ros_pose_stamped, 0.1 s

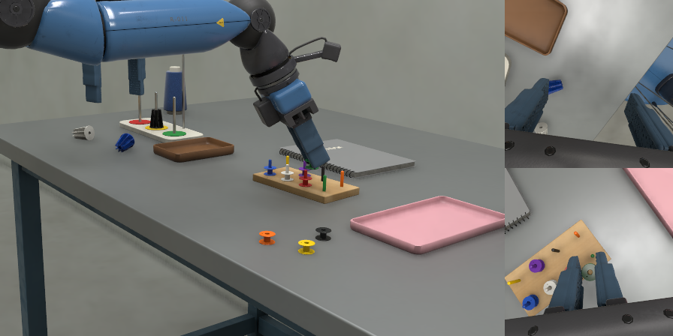R 699 -263 68, 46 -13 -88, -27 -96 0, 19. L 514 78 125, 1 0 -100, -90 -43 -1, 94. Camera 87 -1111 323, 49 83 -26, 86 -51 2
right_pose: {position: {x: 0.6995, y: -0.2631, z: 0.0682}, orientation: {x: 0.960, y: -0.131, z: 0.246, w: 0.032}}
right_gripper: {position: 0.0195}
left_pose: {position: {x: 0.5142, y: 0.0779, z: 0.1254}, orientation: {x: -0.845, y: 0.534, z: -0.003, w: 0.001}}
left_gripper: {position: 0.0940}

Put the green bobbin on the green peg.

right_pose: {position: {x: 0.7145, y: -0.2718, z: 0.0628}, orientation: {x: 0.958, y: -0.141, z: 0.249, w: 0.035}}
right_gripper: {position: 0.0003}
left_pose: {position: {x: 0.5137, y: 0.0780, z: 0.1257}, orientation: {x: -0.845, y: 0.534, z: -0.003, w: 0.001}}
